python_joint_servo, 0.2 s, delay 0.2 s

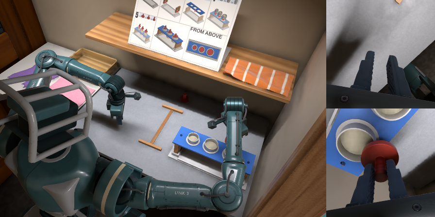R joints 119 73 -101 92 86 -99 56, 464 -479 186, 19 -17 -97, 64 77 -1, 19. L joints 111 17 -95 107 -70 85 24, 361 1 135, -1 0 -100, -90 -43 0, 20. Torso joints 297. Base. Camera -222 -481 1012, 62 29 -73, 45 -89 3
right.servo_j([2.075, 1.279, -1.766, 1.605, 1.503, -1.721, 0.979])
right.gripper.move(0.019)
left.servo_j([1.942, 0.295, -1.662, 1.861, -1.219, 1.492, 0.412])
left.gripper.move(0.020)
torso.move(0.297)
base.move(0.000, 0.000, 0.000)

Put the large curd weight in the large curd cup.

right.servo_j([2.090, 1.395, -1.744, 1.691, 1.483, -1.760, 0.947])
right.gripper.move(0.000)
left.servo_j([1.942, 0.296, -1.662, 1.863, -1.220, 1.491, 0.413])
